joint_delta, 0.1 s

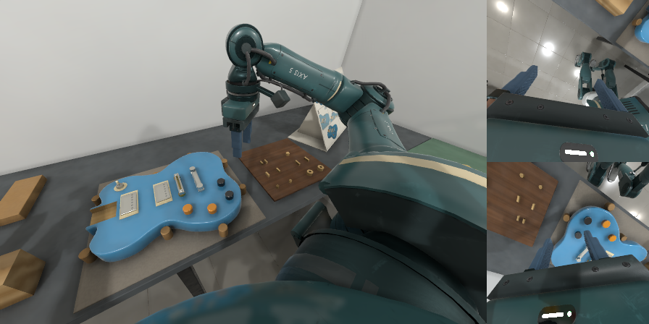R joints 96 70 -68 120 -74 112 27, 352 -302 185, 1 1 -100, -45 89 1, 60. L joints 19 137 7 107 142 -101 17, 279 369 339, 0 0 -100, 0 -100 0, 110. Torso joints 338. Base. Head -43 39. Camera 91 -59 419, 56 -53 -63, -69 -73 0

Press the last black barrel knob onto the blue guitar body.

R516507513462504535461500 B500500500 E500500
